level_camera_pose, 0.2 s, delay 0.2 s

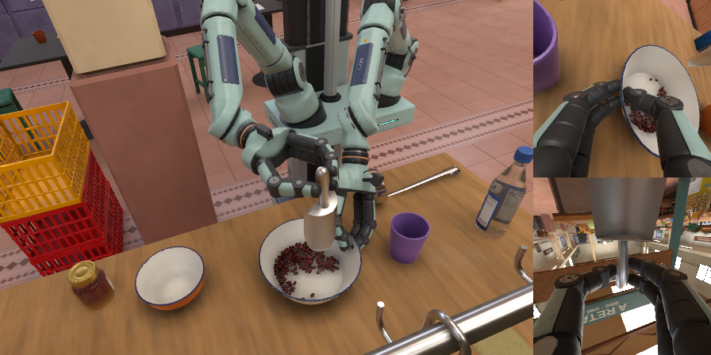R 55 376 435, 61 -3 -79, 79 -13 60, 14, tips 0 -19 176, 15 17 178, -15 19 178. L 132 627 510, -16 70 -69, -81 -50 -32, 0, tips 0 11 176, 15 -8 177, -15 -9 177. Camera 683, -5 64 77, 100 9 0
R514594359561497421579487560014t500500500i500500500m500500500 L533657377484570431419450468000t500500500i500500500m500500500

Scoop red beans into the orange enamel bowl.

R517599362569490428572497569000t500528487i500475488m500475489 L533657377484570430419450468000t500472483i500520490m500519491
